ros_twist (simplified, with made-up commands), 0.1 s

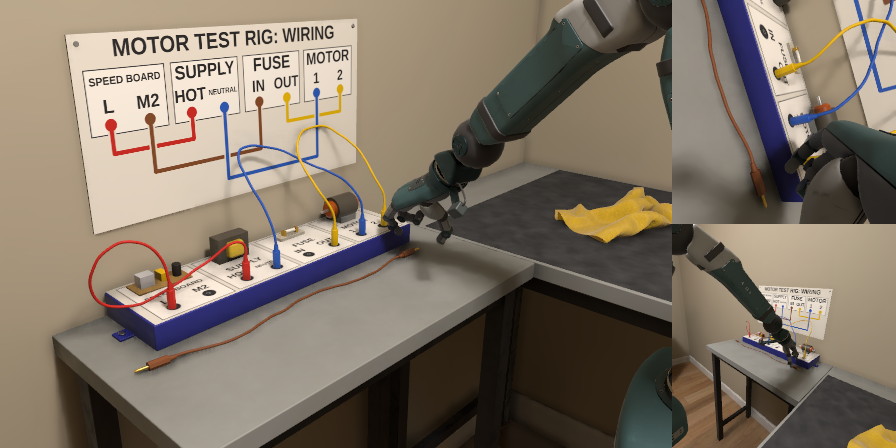R 528 -265 45, 0 -42 -91, 100 1 0, 42, tips 15 7 119, 15 86 119, 7 43 74. Base. Camera 143 715 459, 46 -82 -35, -87 -49 0

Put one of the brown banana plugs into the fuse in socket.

twist: {linear: {x: 0.000, y: 0.011, z: -0.091}, angular: {x: -0.03, y: -0.02, z: 0.05}}
gripper: {position: 0.042}
thumb: {thumb_x: 0.000, thumb_y: 0.000, thumb_z: 0.000}
index: {index_x: 0.000, index_y: 0.000, index_z: 0.000}
middle: {middle_x: 0.000, middle_y: 0.000, middle_z: 0.000}
cmd_vel: {linear: {x: 0.000, y: 0.000}, angular: {z: 0.00}}
